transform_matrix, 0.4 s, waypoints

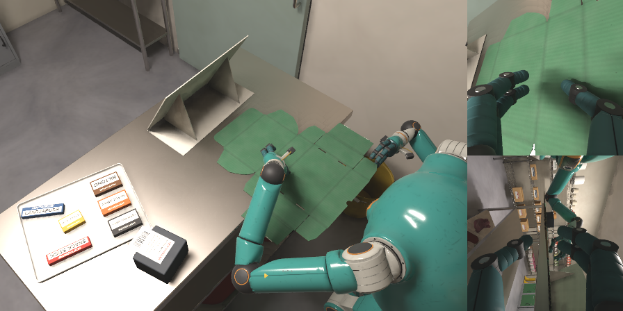R 276 -222 -1, 10 100 0, 1 0 100, 34, tips 0 -26 145, 12 25 146, -12 25 146. L 530 18 33, 39 -67 -63, -87 -4 -50, 44, tips 0 31 145, 12 -30 147, -12 -30 147. Base. Camera 63 755 1158, 41 -45 -79, -74 -67 0
right matrix: -0.995 0.012 0.099 0.276 0.099 -0.005 0.995 -0.222 0.012 1.000 0.004 -0.001; gripper: 0.034; thumb: 0.000 -0.026 0.145; index: 0.012 0.025 0.146; middle: -0.012 0.025 0.146
left matrix: -0.309 -0.866 0.394 0.530 -0.745 -0.037 -0.666 0.018 0.591 -0.499 -0.634 0.033; gripper: 0.044; thumb: 0.000 0.031 0.145; index: 0.012 -0.030 0.147; middle: -0.012 -0.030 0.147
base: 0.000 0.000 0.000

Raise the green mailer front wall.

right matrix: -0.995 0.015 0.102 0.277 0.102 -0.002 0.995 -0.192 0.015 1.000 0.000 -0.001; index: 0.012 0.025 0.147; middle: -0.012 0.025 0.147
left matrix: -0.309 -0.866 0.394 0.532 -0.748 -0.034 -0.662 0.018 0.587 -0.500 -0.637 0.030; gripper: 0.049; thumb: 0.000 0.036 0.147
